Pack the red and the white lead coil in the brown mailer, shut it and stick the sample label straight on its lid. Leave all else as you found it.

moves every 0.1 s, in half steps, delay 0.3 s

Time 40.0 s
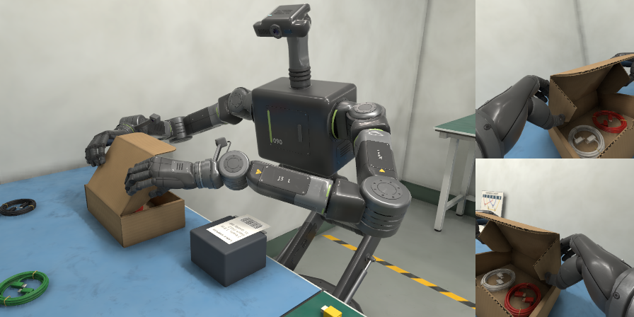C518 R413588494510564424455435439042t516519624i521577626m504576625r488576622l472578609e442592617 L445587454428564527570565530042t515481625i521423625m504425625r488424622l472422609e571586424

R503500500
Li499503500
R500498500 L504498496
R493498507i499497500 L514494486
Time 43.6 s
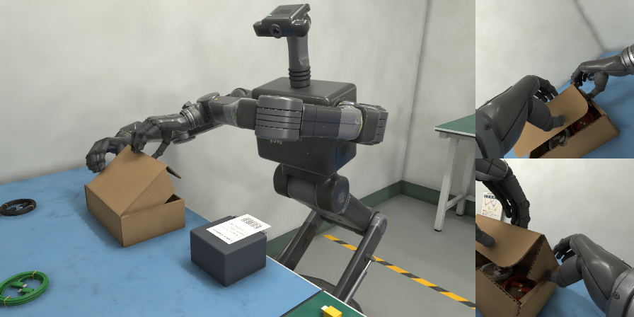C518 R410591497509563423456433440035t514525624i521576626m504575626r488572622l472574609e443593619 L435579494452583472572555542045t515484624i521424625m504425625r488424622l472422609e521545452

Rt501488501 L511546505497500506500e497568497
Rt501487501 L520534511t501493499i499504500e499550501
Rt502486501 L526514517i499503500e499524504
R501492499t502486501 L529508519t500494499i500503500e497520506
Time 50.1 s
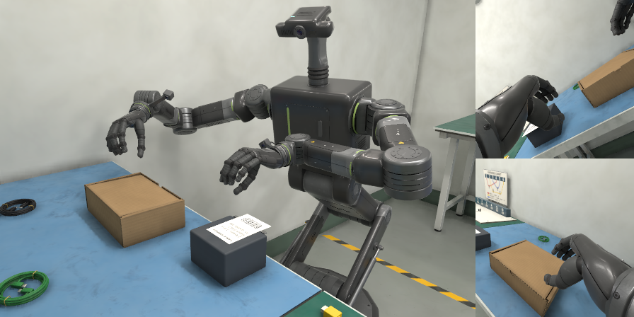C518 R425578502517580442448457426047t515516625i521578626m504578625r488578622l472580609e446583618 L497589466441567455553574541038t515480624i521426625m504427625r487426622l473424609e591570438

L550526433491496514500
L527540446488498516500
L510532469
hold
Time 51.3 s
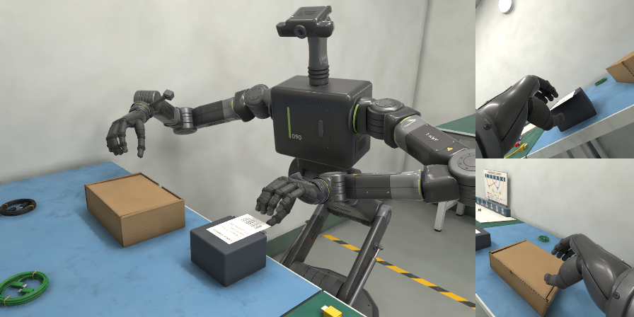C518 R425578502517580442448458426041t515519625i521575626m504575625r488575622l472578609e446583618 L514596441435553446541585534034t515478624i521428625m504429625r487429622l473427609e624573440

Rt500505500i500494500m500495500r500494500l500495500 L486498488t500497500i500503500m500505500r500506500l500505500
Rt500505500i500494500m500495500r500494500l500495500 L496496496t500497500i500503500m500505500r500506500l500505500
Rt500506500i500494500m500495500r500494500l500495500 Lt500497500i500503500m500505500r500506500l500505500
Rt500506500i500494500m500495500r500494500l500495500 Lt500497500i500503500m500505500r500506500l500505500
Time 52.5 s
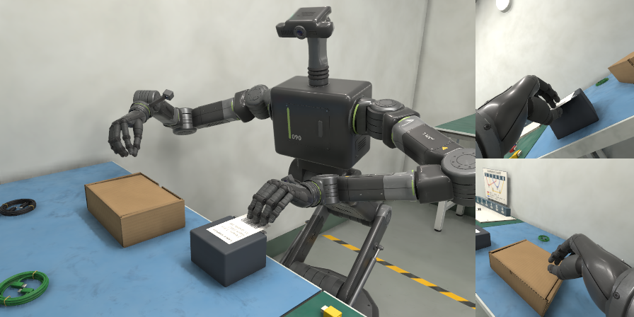C518 R425579502517581444448459425001t515539625i521554626m504557625r488554622l472559610e446583617 L509596436435553446541585534007t515466624i521441625m504447626r487449622l472445609e620573439

R471500440532504503500t501506498i500496499m500500499 L503484500497500503500t500499500i500504500
R470500443532504503500 L504466502494500505500t500498499i500503500r500501499l500501500
R470498443532504503500 L508454506494500508500t501488496i500504498m500503498r500502499l500503500
R474496448530504503500 L516448512492500510500t502479492i499508496m500505498r500503499
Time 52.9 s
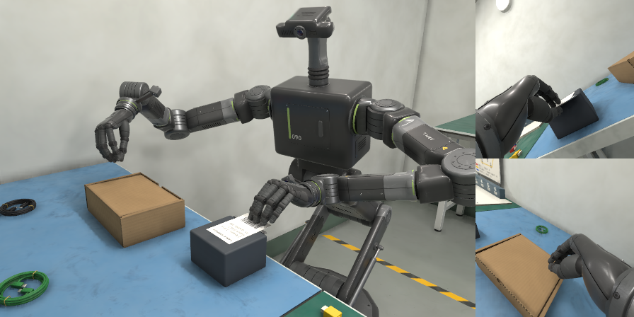C518 R418579491516591462446476419000t515542624i521552626m504553625r488551622l473553610e441582597 L509596437434553446541585534002t515464625i521446625m504447626r487449622l472447609e621573439

R487496468518502502500 L520442517489500512500t503473488i499512494m500507497r501503499
R496498490 L519440518488500514500t503476489r501503499e507486502
L506430519488500516500i500514493m501509495e496484498
L486424521488500516500e475486493
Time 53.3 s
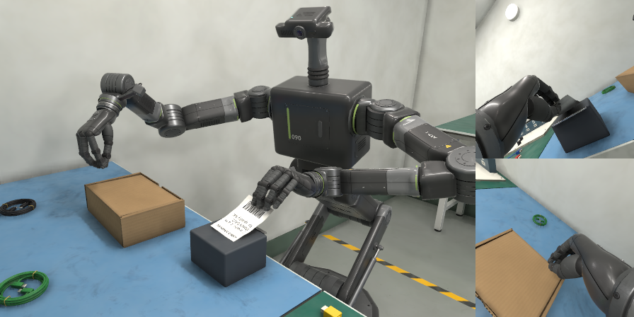C518 R412580479515598484445495417000t515542624i522552626m504553624r488551622l473553610e441572573 L511585438431544443534590528000t515458623i520447625m504448625r488452621l472450609e623571439

R500500503 L449450530491500511500e428500486
L417482542494500505500t501477489i496513494e387512486
L401498552496502501500e371518495
L399500556e371520506
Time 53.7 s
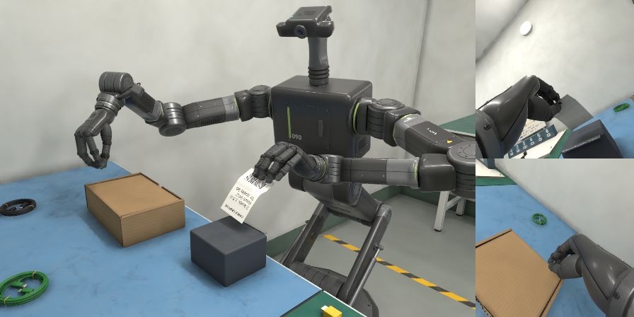C518 R412580480514598484445494417000t515542624i522552626m504553624r488551622l473553610e441571573 L510572442427533440525594521000t517458623i524448624m504448625r488454620l472450609e622568439

R503496503500500500500 L404500555497500503500e376518515
L404500555497500503500e381514524
L402502553496502501500t503478490i502515493e386512532
Rt500504499i499497499 L402500553e393512540
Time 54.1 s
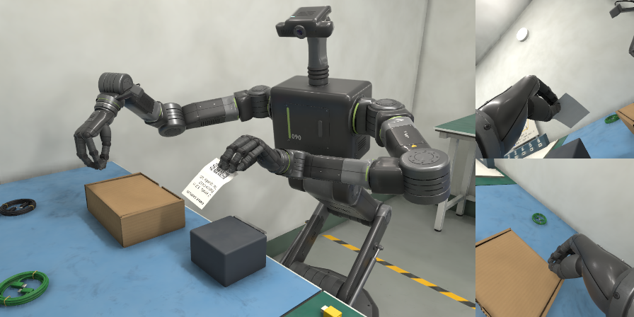C518 R412580479514598484445494417000t515542624i522552626m504553624r488551622l473553610e441572573 L489572452426531440525595519000t515457623i518447625m504449625r488454620l472450609e597571438

L402502553e397510547
L404500552499502501500e405508553
Ri500497499 L404500552497502503500e411506559
L404500552497502503500e413506565
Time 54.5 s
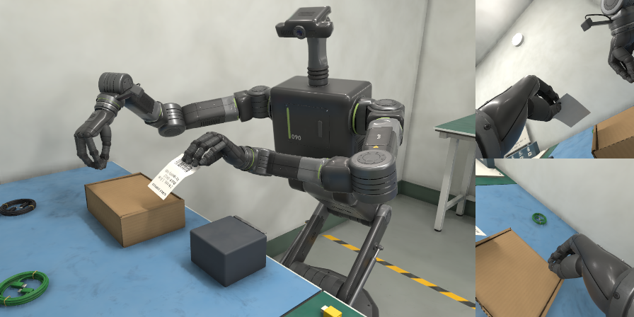C518 R412580480514598484445495417000t515542624i521552626m504553624r488551622l473553610e441572573 L467572463426529439524596517000t517458623i522447625m504449625r488454620l472450609e573574444

L404500552497502503500e420518572
L408500548e431528576
L443500530
hold
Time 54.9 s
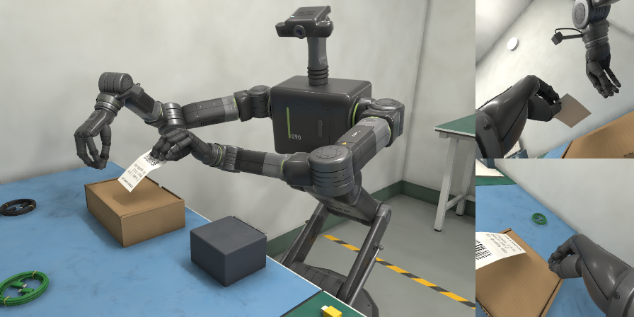C518 R412580480514598484445495417000t514542624i521552626m504553624r488551622l473553610e441572573 L444573476425526439522596514000t517458623i522447625m504449625r488454620l472450609e549577461

hold
Lt500478490i497514494
Rt501504499i499496499
hold
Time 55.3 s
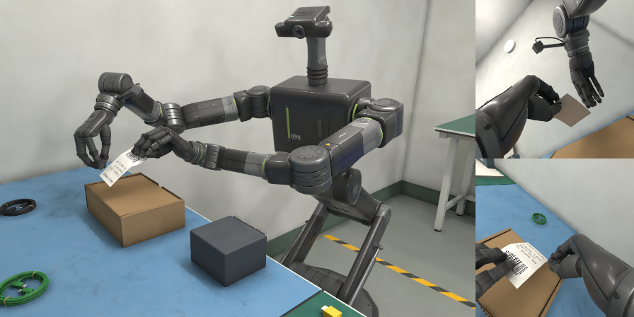C518 R412580480514598484445495417000t514542624i521552626m504553624r488551622l473553610e441572573 L436573480425526439522597514000t517458623i522447625m504449625r488454620l472450609e544579467

hold
R501498501
hold
hold
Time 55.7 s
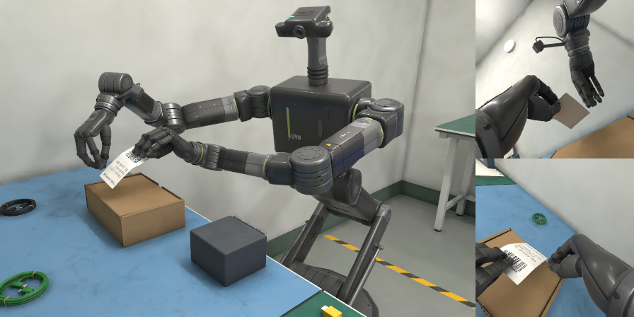C518 R412580480514598484445495417000t514542624i521552626m504553624r488551622l473553610e441572573 L436573480425526440522597514000t515457623i518447625m504449625r488454620l472450609e544579467

hold
L499514499486500491500e504512499
L497532497477502483500e509522498
R503496500 L497540497481502485500t501479490i501516493m501509495e510524499
L501534499489502491500e508528503
L506530503497502494500e510534508
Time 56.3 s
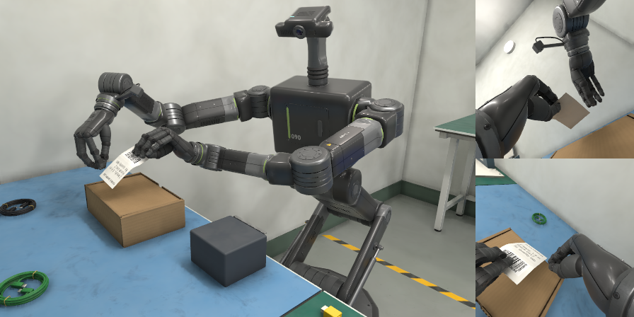C518 R411580480514598484445495417000t514542624i521552626m504553624r488551622l473553610e441572573 L436574480425526439524596511000t515457623i518447625m504449625r488454620l472450609e544580467

Ri500497498 L511526506505500493500e508528506
Rt501504498i500497498 L514522509509500489500e507516502
Ri500498499 L514522509511500485500
L512518508515498481500
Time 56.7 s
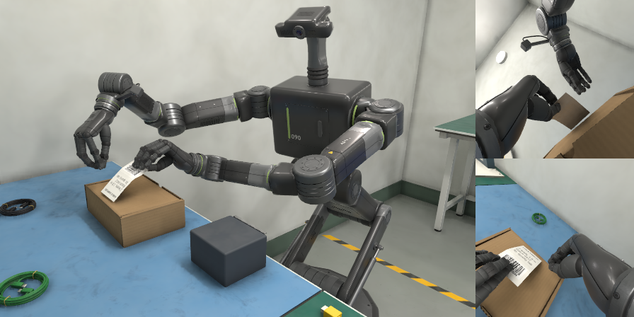C518 R411580480514598484445495417000t514542624i521552626m504553624r488551622l473553610e441571573 L436583479427527437533594502000t515457623i517447625m506449624r488454620l472450609e547587467

L512520508520498477500e497490497
L510520508523498474500e496484496
L507516505521498473500e494486497
L506508503514500482500
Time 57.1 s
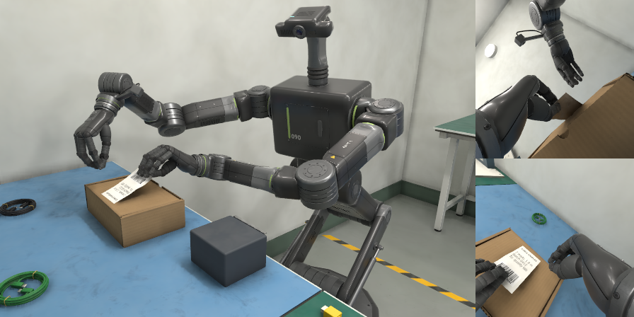C518 R411580480514598484445495417000t514543623i521553626m504553624r488551622l473553610e441572573 L438588481431539439542590509000t515457623i517447625m506449624r488454620l472450609e548588467

Lt500479490i503516492m499509495
L504498502501500499500
hold
hold
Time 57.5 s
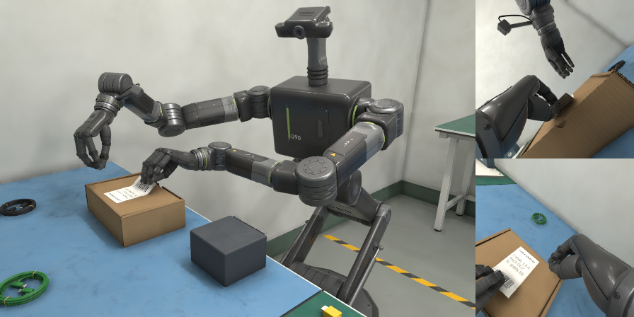C518 R411580480514598484445495417000t514543623i521552626m504553624r488551622l473553610e441572573 L439593482439558446557579521000t515458623i517447625m506449624r488454620l472450609e547586466

R521510484506502503500 L501496499t500484493i503514494m501506497
R540524469510504508500 L500494500t500494498i501504498m500502499
R553532460511504509500 L500492500t500501500i499500500m500499500r500499500l500499500
R550530463511506506500 L500492500t500501500i499499500m500498500r500498500l500498500
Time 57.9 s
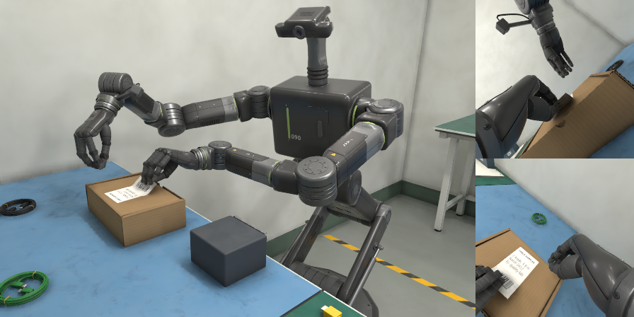C518 R411580480514598484445495417000t514543623i521552626m504553624r488551622l473553610e441572573 L439593482440558446557579521000t515458623i517447624m504450624r488454620l472450609e547586466

R549530464511506506500 L500492500t500502500i499498500m500498500r500497500l500497500
R543530467510504508500 L500494500t500502500i499498500m500497500r500497500l500497500
R529532479507502505500 Lt500506500i499494500m500493500r500493501l500495500
R515530489i500496499e505508493 Lt500508500i501495500m500493500r500489501l502494500
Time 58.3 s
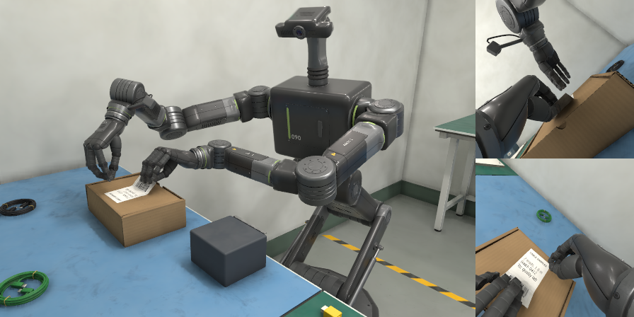C518 R421587472509599492441499419000t514543623i521552626m504553624r488551622l473553610e443574565 L439592482440559446557579522000t515460624i517446625m504448624r488452620l472449609e547585466

R506528497501500501500 Lt501508501i503496501m500494501l501493500
R504524502 Lt500506501r499494501l500493500
R504520502 Lt500504501i503499501
Ri500498499 Li502500500r499498500
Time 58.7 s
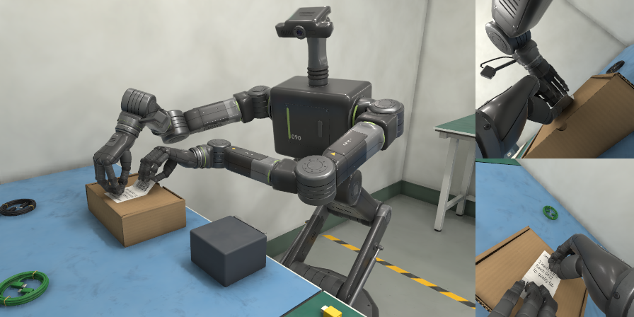C518 R425594468506600496440500420000t514543624i521552626m504553624r488551622l473553610e445575563 L438591482440559446557579521011t515466624i517440625m504441624r488443621l473442609e547585467

Lr500499500
R504520502t501508497i499496498m500499500 Lt499499500
Rt503519493i499490496m500497499
Rt504527487i498485493m501494497 L508496503t499498500
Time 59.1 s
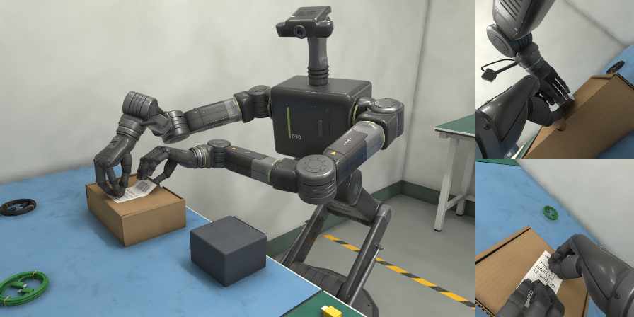C518 R425594468505600495440498420000t514542624i521551626m504552624r488551622l473553610e445576563 L439592482440558446557579521017t516471625i520439626m504439625r487439622l473436609e547585467

Rt505526488i498485493m501495498 L517496507
L519494509t499498499
Ri496489495 L519492512t498498499
Ri496491496 L516492515t498498499
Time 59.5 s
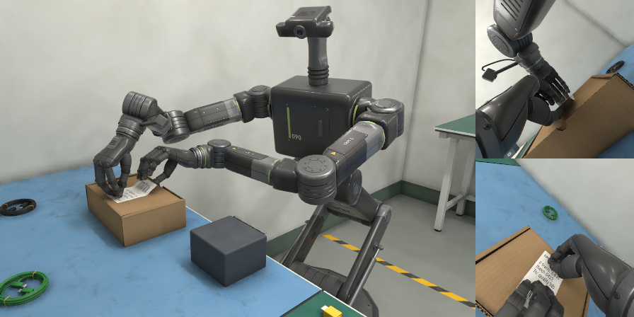C518 R425595468505600494440498420000t514547622i524548625m504551624r488551622l473553610e445576563 L439592482440559446557579522016t516470625i521439625m504439625r488438622l473436609e547586466

R503518503501500499500 L515492516t498497499
L516492515
L519490518
L522488521t499497499
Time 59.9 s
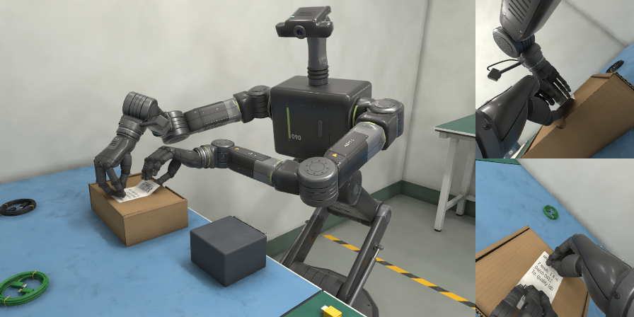C518 R426595468505600495440499420000t515551621i525544623m504550623r488550621l473553610e445576563 L442592484440558445557579522016t515470625i521439625m504439625r488438622l473436609e548587466

L526486525t500498499e500496497
L534488529e502498496
Rt502511495i496497498m500499500 L537492526t501501500e504502496
Rt500503498i497501500m499501501 L526496517
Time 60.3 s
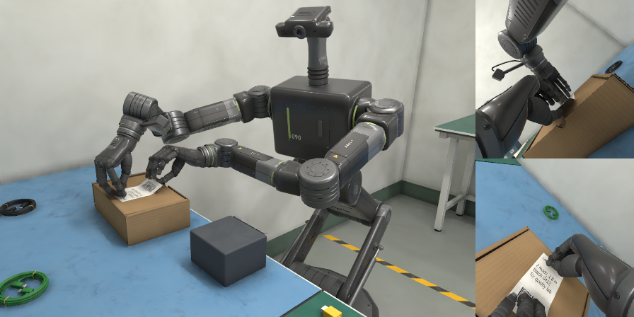C518 R426595468505600495440499420000t515551621i524544623m504550622r488549621l473553610e445576563 L445591487439558446557579521013t514467624i521439625m504439625r488438622l473436609e548587466

Rt499495502i498504502m499503503 L511496506
Rt500495501m499503502
Rt500496501i501503502m500504503
Rt500497500
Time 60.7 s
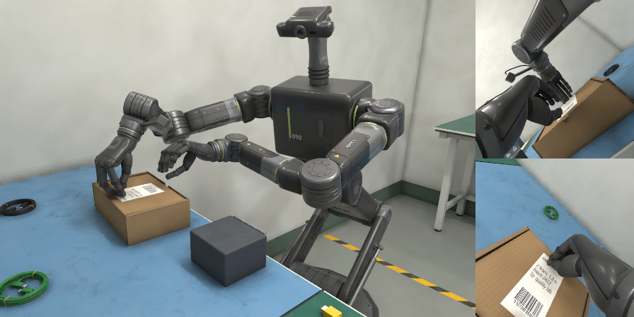C518 R426595468505600495440499420000t514551621i523546624m504550623r488550621l473553610e445576563 L451589491440558446557579521014t515467624i521439625m504439625r488438622l473436609e549587465

Rt499497500i502504502m499504503
R500518503 L499498501
Ri502505502m499505503
Rt498497500i502505502m499506503 L499498501
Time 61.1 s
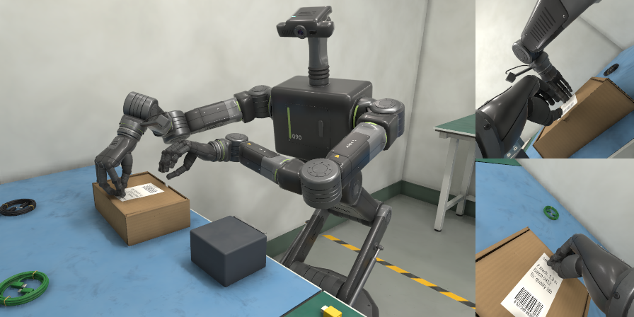C518 R426595468505600495440499420000t513548621i522545624m504550623r488550621l473553610e445576563 L451589491440558446557579521014t515468624i521439625m504439625r488438622l473436609e549587465

Ri503506502
Rt497496500m498506504
hold
R508516509503502500500i503506502 L514486479503502503500t500506500i500494500m500494500r500494500l500494500
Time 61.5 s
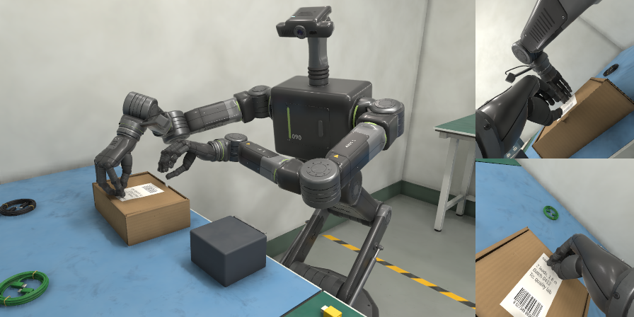C518 R426595468505600495440499420000t513548620i523545624m503550623r488550621l473553610e445576563 L450589491440558446557579521014t515468624i521439625m504439625r488438622l473436609e549587465

R523514520501506499500i503507502m498507504 L532466446507504505500t500512500i500488500m500488500r500490500l500490500
R535514527503506497500i503506502m498507504 L548450419512506505500t500516500i500484500m501485500r500488500l500485500e569478433
R542514529503504497500 L553446412514506506500t500517500i500483500m501483500r500485500l500483500e580472430
R542516529 L554444411514506506500t500517500i500483500m500483500r500486501l500486500e585474436
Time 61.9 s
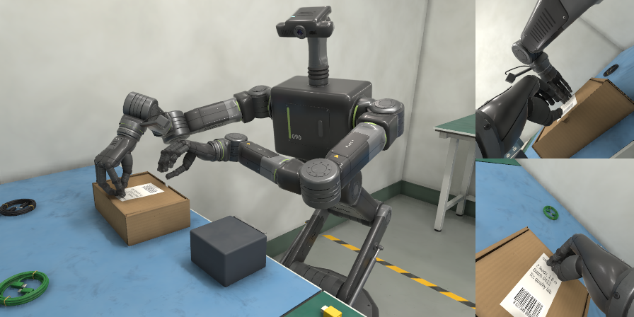C518 R426595468505600495440498420000t513547620i524546624m503550623r488550621l473553610e445576563 L451589490439558446557579522017t515469624i521438625m504438625r488437622l473435609e550587464

R541516530t499502498i500500499m500501502 L553448412512506505500t500518500i500483500m500482500r500483500l500487498e586476444
R541516530t501514494i498493497m501497500 L551448413512506505500t500518500i500484500m500483500r500482499l500488496e588474451
R540516529t503522490i497489495m501494499 L551446413511506506500t500517499i500484499m500483500r500483499l500485493e591472458
R540516529t502516493i498495498m500495499 L540458434510506505500e571478471
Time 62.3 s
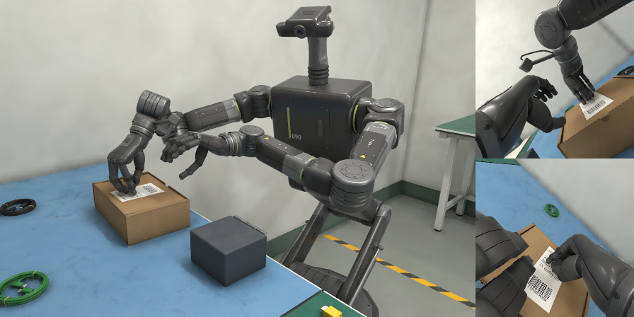C518 R434594474504600494437498422000t511545620i526550626m501555624r488550621l473553610e443579569 L462577470434561456555579527064t515492624i521413626m504414625r487416622l472412609e570581447

R541516530t501506498i500503501m501497500 L522478467i500495499r500493500e536490486
R531516526t500497502i501507503m501499501 L505494493r500495500e509498498
R516516515t499493503i501508503m501500502 Lr500497500
Ri501506502
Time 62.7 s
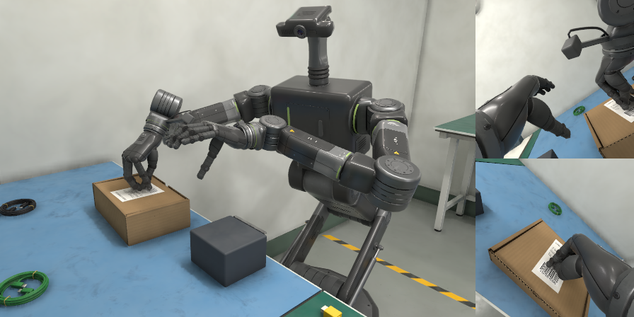C518 R442595479504600494437498422000t511552618i523542623m500555625r488550621l473553610e443580573 L471568455430562463553579531096t515511623i521395624m504394626r487397622l472396603e584577441

R505516506
Ri500501500
Rt500503499i499498499m500498501
R507512505t500508497i498495498m500497500r500501500l499501500
